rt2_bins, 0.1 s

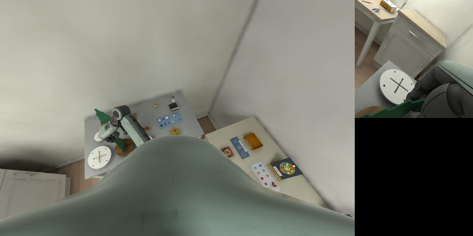R 364 417 975, -3 8 -100, -37 93 8, 0, tips 20 45 148, 32 62 150, 7 62 149, -13 52 67. Base. Camera 96 -1 1728, 49 0 -87, -1 -100 0

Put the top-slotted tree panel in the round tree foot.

0 127 127 128 128 125 128 255 128 128 128 128 128 128 128 128 128 128 128 128 128 128 128
